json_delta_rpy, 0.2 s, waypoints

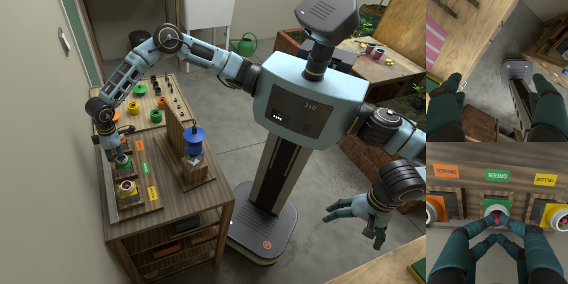R 482 -504 954, 3 2 -100, 52 86 3, 5, tips 18 -10 130, 19 11 131, -19 5 131, -19 -7 130. L 340 277 1069, 0 0 -100, 0 -100 0, 112, tips 19 66 131, 19 -66 131, -19 -66 131, -19 66 131. Base. Camera 812 89 1708, -59 -33 -74, -54 84 5

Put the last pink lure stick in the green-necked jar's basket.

{"right": {"position": {"x": -0.1, "y": 0.4, "z": -0.1}, "grip": 0.00, "thumb": {"thumb_x": 0.0, "thumb_y": 5.0, "thumb_z": -2.0}, "index": {"index_x": 0.0, "index_y": -10.0, "index_z": -4.0}, "middle": {"middle_x": 0.0, "middle_y": -9.0, "middle_z": -4.0}, "ring": {"ring_x": 0.0, "ring_y": 9.0, "ring_z": -4.0}}}
